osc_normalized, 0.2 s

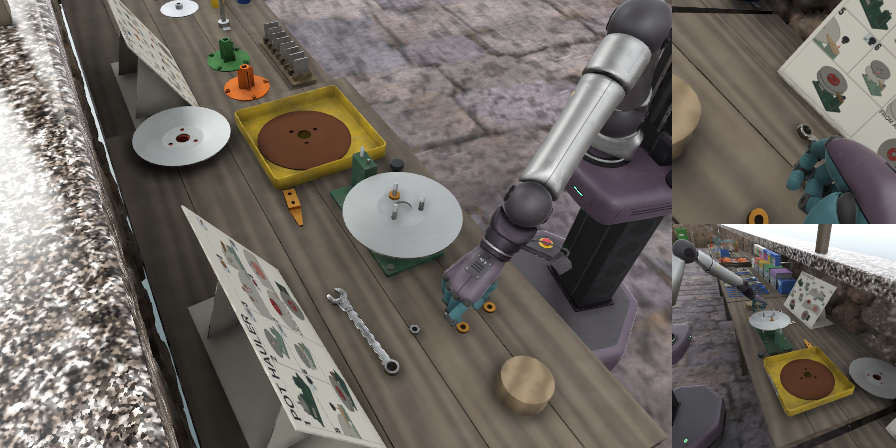R 551 363 825, 2 1 -100, 90 44 2, 21, tips 17 22 106, 17 72 108, 7 44 74, -10 40 66, -21 39 59. Base. Camera 916 858 1674, -16 -66 -73, -98 22 1

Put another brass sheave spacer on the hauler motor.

[-0.001, 0.003, -0.057, -0.002, -0.003, 0.002, 0.57, 0.000, 0.000, 0.000, 0.000, 0.000, 0.000, 0.000, 0.000, 0.000, 0.000, 0.000, 0.000, 0.000, 0.000, 0.000, 0.000, 0.000, 0.000]
